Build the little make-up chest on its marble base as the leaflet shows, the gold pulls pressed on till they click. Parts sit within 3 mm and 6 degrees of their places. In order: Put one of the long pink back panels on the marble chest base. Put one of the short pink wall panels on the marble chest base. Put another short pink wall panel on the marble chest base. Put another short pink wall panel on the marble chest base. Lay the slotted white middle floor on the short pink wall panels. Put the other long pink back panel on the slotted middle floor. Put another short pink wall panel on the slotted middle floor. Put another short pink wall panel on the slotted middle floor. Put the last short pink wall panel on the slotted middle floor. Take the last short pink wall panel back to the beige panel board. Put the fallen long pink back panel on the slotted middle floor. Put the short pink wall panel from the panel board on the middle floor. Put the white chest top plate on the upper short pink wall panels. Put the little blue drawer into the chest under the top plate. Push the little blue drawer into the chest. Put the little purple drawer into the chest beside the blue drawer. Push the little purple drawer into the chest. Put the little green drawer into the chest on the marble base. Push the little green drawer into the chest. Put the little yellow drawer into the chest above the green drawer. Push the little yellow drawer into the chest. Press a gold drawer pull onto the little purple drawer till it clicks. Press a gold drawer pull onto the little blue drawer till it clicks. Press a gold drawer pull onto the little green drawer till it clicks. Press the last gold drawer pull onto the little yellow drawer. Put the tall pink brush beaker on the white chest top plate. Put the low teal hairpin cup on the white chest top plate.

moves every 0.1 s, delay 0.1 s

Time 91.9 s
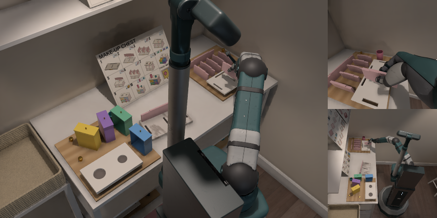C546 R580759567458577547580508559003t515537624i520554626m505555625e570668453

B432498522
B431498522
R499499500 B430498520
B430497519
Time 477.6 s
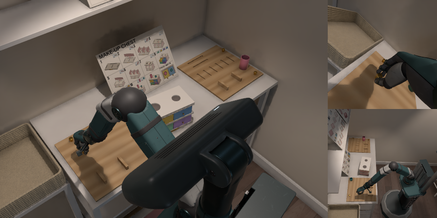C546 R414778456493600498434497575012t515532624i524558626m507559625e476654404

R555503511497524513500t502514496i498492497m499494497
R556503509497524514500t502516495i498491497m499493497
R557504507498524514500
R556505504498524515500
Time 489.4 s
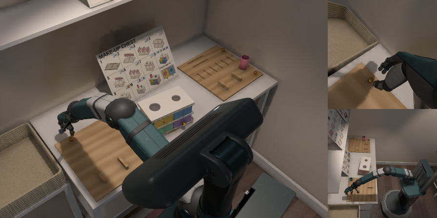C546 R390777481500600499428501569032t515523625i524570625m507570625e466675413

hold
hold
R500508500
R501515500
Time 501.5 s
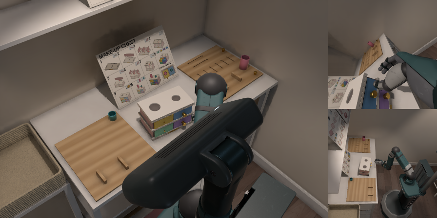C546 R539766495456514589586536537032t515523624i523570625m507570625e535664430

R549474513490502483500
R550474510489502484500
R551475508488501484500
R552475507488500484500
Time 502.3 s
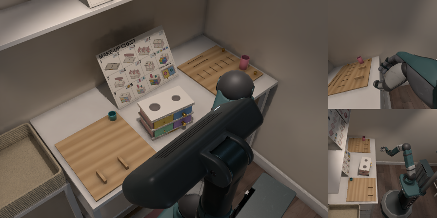C546 R582746503476559577596502529032t515523624i523570625m507570625e547644409

R532486498492499493500
R522490498495500495500
R514494498497500497500
R507498499
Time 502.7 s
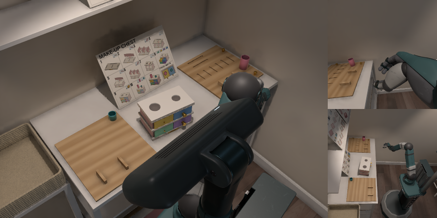C546 R596740503482570569595495530032t515523624i523570625m507570625e549642405

hold
hold
hold
B500500502
B499500507
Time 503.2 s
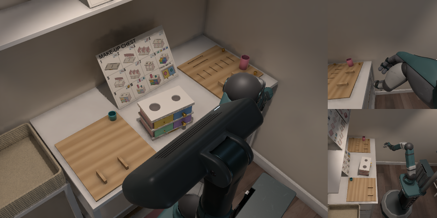C546 R598740503483571568595494530032t515523624i523570625m507570625e550642404

B497500515
B496500524
R499500500 B495500532
B494500538
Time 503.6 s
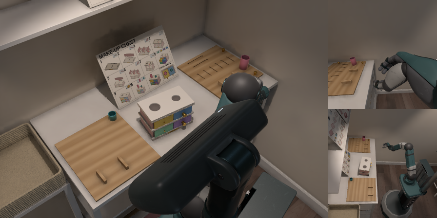C546 R592740504480571567594494534032t515523624i523570625m507570625e548642404

B493500545
R500499500 B491500552
B490499558
B489499564
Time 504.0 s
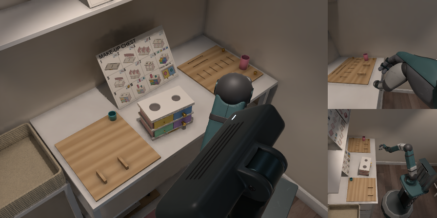C546 R573740509471571564588494547032t515523624i523570625m507570625e543642404

R499500500 B489499568
B488499571
B488499574
B487499578
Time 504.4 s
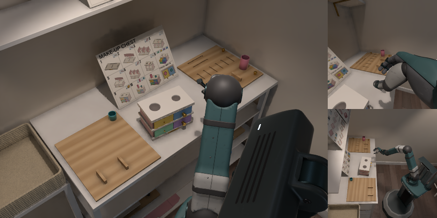C546 R543740511458571557577494564032t515523624i523570625m507570625e536642401

B487499580
B486499581
B486499582
B487499581
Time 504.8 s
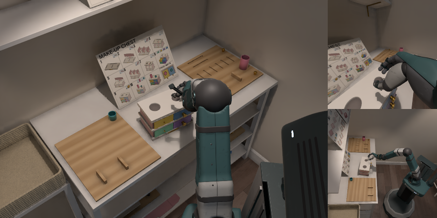C546 R508740505446571545559494581032t515523624i523570625m507570625e528642397

R499500500 B487499580
B487499577
R500500500500500500500 B488499575
B488499572
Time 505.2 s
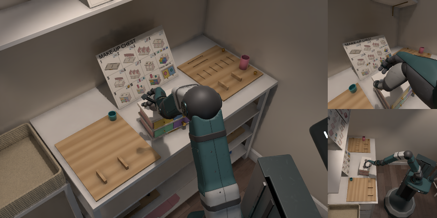C546 R476740491436571530537494593032t515523624i523570625m507570625e521642391

B489499568
B490499562
R500500500 B490499556
B491499551
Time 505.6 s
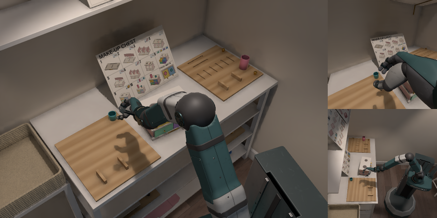C546 R451740472431571516517494598032t515523624i523570625m507570625e517642384

B493499545
R500500500 B494499538
B495499531
B496499522
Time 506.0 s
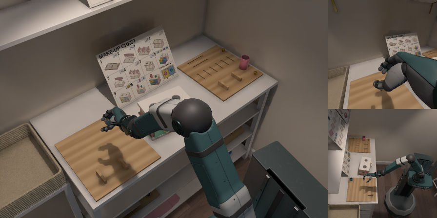C546 R437740457430571506503494600032t515523624i523570625m507570625e515642379

R500500500 B498499515
R500500501
B497499502
B491499500
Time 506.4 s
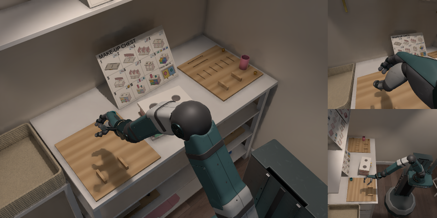C546 R433740452430571503498494600032t515523624i523570625m507570625e514642378

B483500499
B475500497
B467500496
B460500496
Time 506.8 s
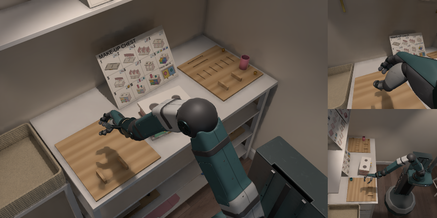C546 R439740455430571503497494600032t515523624i523570625m507570625e520642381

B453500496
B448500497
B443500497
B439500497
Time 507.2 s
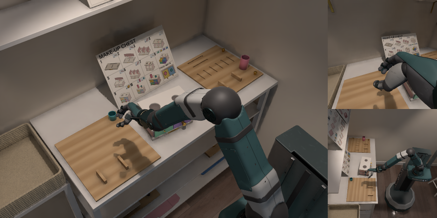C546 R456740466430571503498494600032t515523624i523570625m507570625e537642392

B435501497
B433501497
B431501499
B430500500
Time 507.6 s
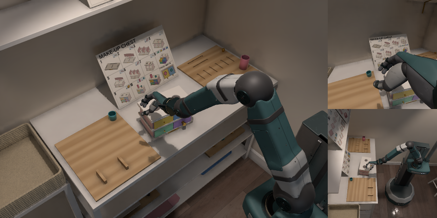C546 R480740483430571503498494600032t515523624i523570625m507570625e561642408

B431500500
B432500499
B435501499
B438501499
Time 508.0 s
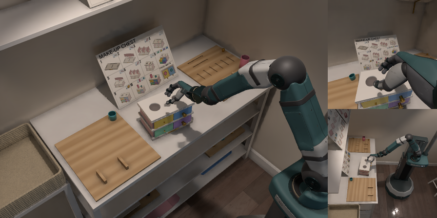C546 R506740499430571503498494600032t515523624i523570625m507570625e587642424

B442500501
B447500502
B452500500
B459500500
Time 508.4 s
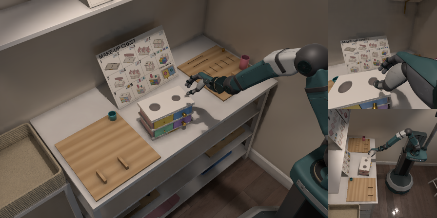C546 R528740513430571503498494600032t515523624i523570625m507570625e609642438

B467500500
R499500499 B474500500
B481500500
B489500500
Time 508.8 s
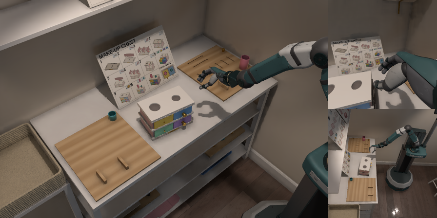C546 R542740521430571503498494600032t515523624i523570625m507570625e622642447

B495500497
B491500485
B483501469
R504499503 B477501459
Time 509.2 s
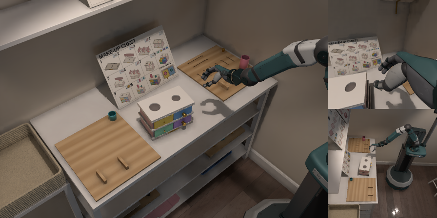C546 R547740526430571505500494600032t515523624i523570625m507570625e626642450

B479501464
R499500498500500500500 B487501479
hold
R498500499
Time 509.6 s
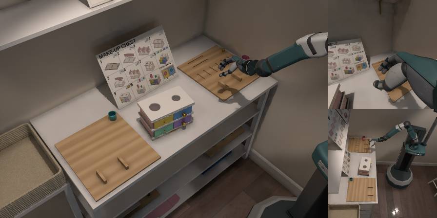C546 R567740543431571512511494599032t515523624i523570625m507570625e637642458

hold
hold
R501500501 B500500500
R503503505500500498500
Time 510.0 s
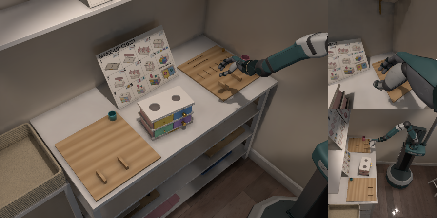C546 R566740542431571512511494599032t515523624i523570625m507570625e637642458

R507506512501500495500
R514512523501499492500
R521517533502499488500
R528521541502498485500
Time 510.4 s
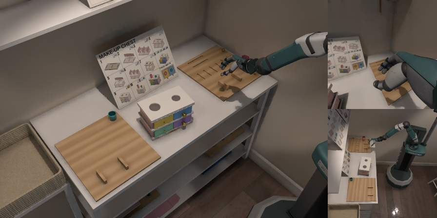C546 R570743548436576512509492599032t515523624i523570625m507570625e637644461

R533524544501497484500
R537525545501497484500
R540524545500497484500
R542524544500496484500
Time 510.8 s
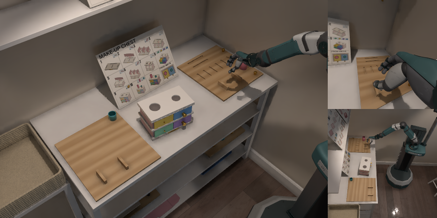C546 R583754566455589511503489599032t515523624i523570625m507570625e639653473

R544525542499495484500
R546525540498495485500
R547524539498495486500
R547523536498495487500
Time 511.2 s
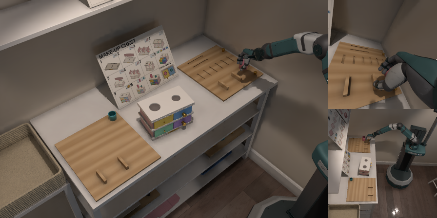C546 R603765585477597507494492599032t515523624i523570625m507570625e643666485

R545522532498495488500
R539518526498496490500
R532514520498497493500
R522510513499498495500
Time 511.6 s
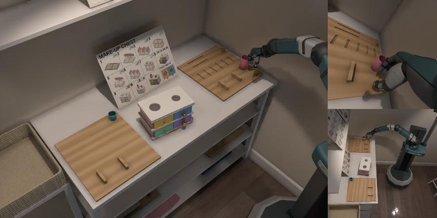C546 R622775599494600501485498599032t515523624i523570625m507570625e650681494

R513506508500498497500
R507502504
hold
R500499500500500500500
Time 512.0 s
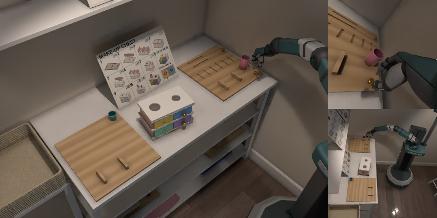C546 R629778603500600500482500598032t515523624i523570625m507570625e652687496

R500500500
hold
R500501499
R500507498
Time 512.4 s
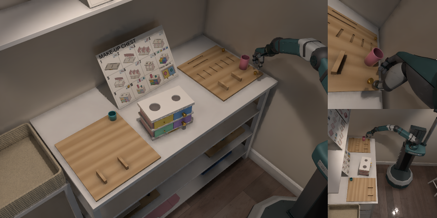C546 R629778603500600500482500598032t515523624i523570625m507570625e652688497

R501514498
R501521498
R500524499
R500520499
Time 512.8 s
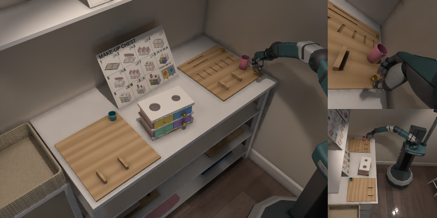C546 R629785602500600500482500598032t515523624i523570625m507570625e652690497

R500515499
hold
R500502500
hold
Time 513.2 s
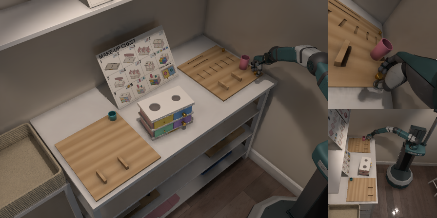C546 R629790602500600500482500598032t515523624i523570625m507570625e652695498

hold
Rt500505500i500496500m500495500
hold
Rt500505500i500496500m500495500
Rt500504500i500496500m500495500
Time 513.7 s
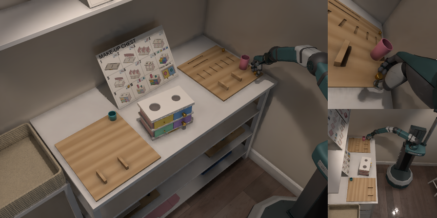C546 R629790602500600500482500598025t515527624i523567625m507567625e652695498

Rt500504500i500496500m500495500
Rt500504500i500496500m500495500
Rt500504500i500496500m500495500
Rt500499500i500496500m500495500
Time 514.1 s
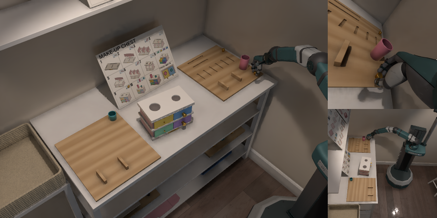C546 R629790602500600500482500598016t515531624i523563625m507561625e652695498

Rt500501500i501500500m500499500
Rt500508498i500498499m500498498
Rt501515495i499496498m499496497
Rt501517495i499494498m499493497
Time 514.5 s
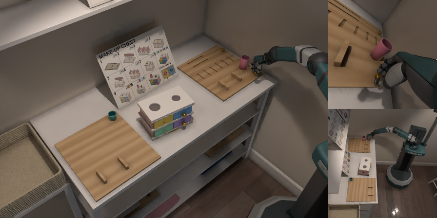C546 R629790602500600500482500598014t515531625i524561625m507559626e652695498

Ri499493498
Rm500492497
hold
hold
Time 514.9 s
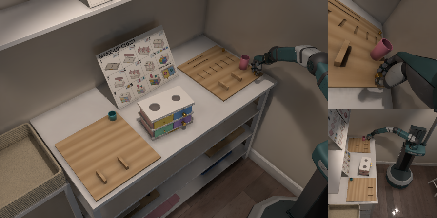C546 R629790602500600500482500598011t515534624i524561625m506559625e652695498

R500493500
R500485500
R500477499
R497474498500499500500
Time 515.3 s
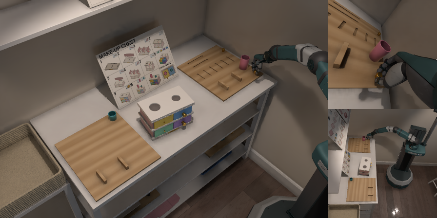C546 R629787602500600500482500598011t515534624i524561625m507559625e652693498

R488478493502496499500
R478486486504491497500
R463493475507486495500
R451498465510481494500
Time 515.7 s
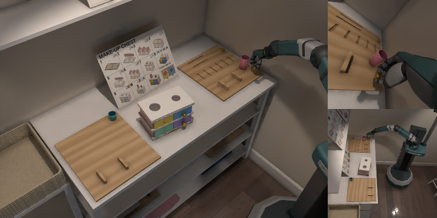C546 R624778599502600504475497597011t515534624i524561625m507559625e650683495

R445499458511478493500
R444500454512477492500
R446500451513478493500
R448500449514478493500
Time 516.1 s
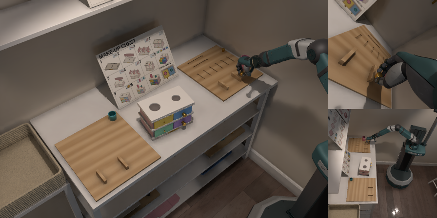C546 R602777582509597522445486583011t515534624i524561625m507559625e640671487

R451500448514478493500
R454501447514479494500
R458501445515480494500
R460501443515480494500
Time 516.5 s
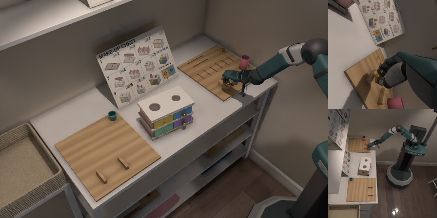C546 R581777560507588546420477556011t515534624i524561625m507559625e630665478

R464502442516480495500
R467502442517481495500
R470502442517481496500
R473502442517482497500
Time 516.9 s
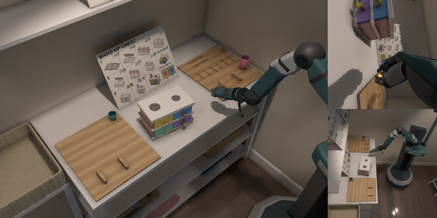C546 R565777536496574568406475523011t515534624i524561625m507559625e620663469

R475502443517482497500
R475504444518482497500
R471506447519483498500
R466508452519484500500
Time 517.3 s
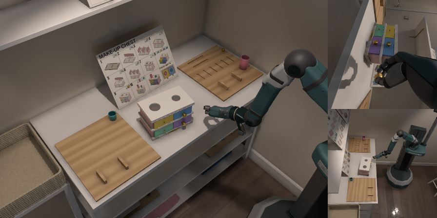C546 R554777512479554582403478490011t515534624i524561625m507559625e610666461

R461510457519485500500
R456512461519486501500
R451514465518487502500
R448514467517488502500
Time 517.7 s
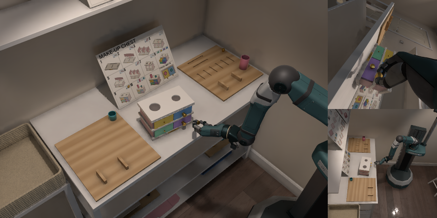C546 R536780493459528587409486462011t515534624i524561625m507559625e597678453

R450513469515490502500
R455512472513492502500
R463511483510494502500
R471509493506497501500
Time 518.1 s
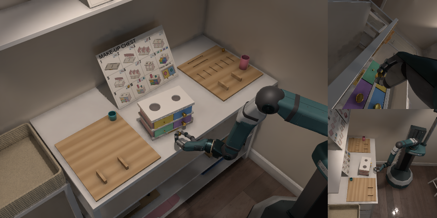C546 R515785480446506584416494446011t515534624i524561625m507559625e589693444

R480506501503499501500
R489503506
R495501505
hold
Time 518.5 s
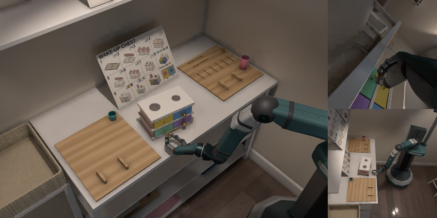C546 R506787480444500583417496444011t515534624i524561625m507559625e587701443

hold
R500500500
R499500501
R497501505500500500500
R494501509500501499500
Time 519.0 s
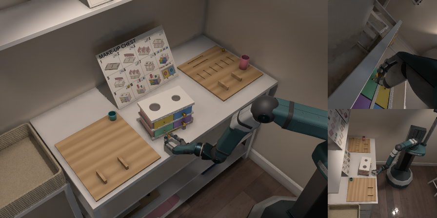C546 R505787481444500583417496444011t515534624i524561625m507559625e587701443

R494501508
R495500506500501500500
R497500505
R497499505
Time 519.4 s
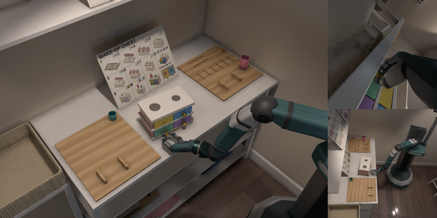C546 R503788484445500584416497446011t515534624i524561625m507559625e587703444

hold
hold
R500500500
hold
